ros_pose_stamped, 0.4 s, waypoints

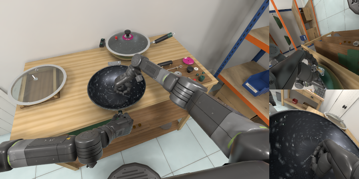R 530 -23 -1, -17 1 -99, 6 100 0, 0, tips 17 35 106, 19 54 108, 7 44 67, -10 41 59, -21 40 54. L 336 2 90, 87 -1 -49, 19 93 31, 19, tips 14 -28 124, 24 -59 125, 8 -63 126, -10 -43 56, -22 -42 51. Base. Head -10 52. Camera 66 -12 630, 60 -11 -79, -17 -98 0
right_pose: {position: {x: 0.5300, y: -0.0226, z: -0.0006}, orientation: {x: -0.032, y: -0.996, z: -0.004, w: 0.086}}
right_gripper: {position: 0.0000}
right_thumb: {thumb_x: 0.0173, thumb_y: 0.0355, thumb_z: 0.1057}
right_index: {index_x: 0.0189, index_y: 0.0536, index_z: 0.1077}
right_middle: {middle_x: 0.0068, middle_y: 0.0438, middle_z: 0.0665}
right_ring: {ring_x: -0.0095, ring_y: 0.0413, ring_z: 0.0594}
right_little: {little_x: -0.0215, little_y: 0.0404, little_z: 0.0539}
left_pose: {position: {x: 0.3357, y: 0.0023, z: 0.0898}, orientation: {x: 0.161, y: 0.847, z: 0.086, w: 0.499}}
left_gripper: {position: 0.0186}
left_thumb: {thumb_x: 0.0140, thumb_y: -0.0275, thumb_z: 0.1242}
left_index: {index_x: 0.0241, index_y: -0.0587, index_z: 0.1250}
left_middle: {middle_x: 0.0075, middle_y: -0.0634, middle_z: 0.1256}
left_ring: {ring_x: -0.0100, ring_y: -0.0430, ring_z: 0.0555}
left_little: {little_x: -0.0219, little_y: -0.0417, little_z: 0.0506}
base: {forward: 0.0000, left: 0.0000, turn_left: 0.000}
head: {pan: -0.174, tilt: 0.909}

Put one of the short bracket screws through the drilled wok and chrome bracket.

right_pose: {position: {x: 0.5302, y: -0.0219, z: 0.0287}, orientation: {x: -0.032, y: -0.996, z: -0.004, w: 0.086}}
right_thumb: {thumb_x: 0.0176, thumb_y: 0.0380, thumb_z: 0.1046}
right_index: {index_x: 0.0191, index_y: 0.0512, index_z: 0.1066}
right_middle: {middle_x: 0.0067, middle_y: 0.0438, middle_z: 0.0664}
right_ring: {ring_x: -0.0096, ring_y: 0.0414, ring_z: 0.0593}
right_little: {little_x: -0.0212, little_y: 0.0404, little_z: 0.0537}
left_pose: {position: {x: 0.3358, y: 0.0022, z: 0.0899}, orientation: {x: 0.161, y: 0.847, z: 0.086, w: 0.499}}
left_gripper: {position: 0.0032}
left_thumb: {thumb_x: 0.0170, thumb_y: -0.0495, thumb_z: 0.1172}
left_index: {index_x: 0.0227, index_y: -0.0537, index_z: 0.1232}
left_middle: {middle_x: 0.0060, middle_y: -0.0476, middle_z: 0.1187}
left_ring: {ring_x: -0.0102, ring_y: -0.0433, ring_z: 0.0560}
left_little: {little_x: -0.0215, little_y: -0.0417, little_z: 0.0507}
base: {forward: 0.0000, left: 0.0001, turn_left: 0.000}
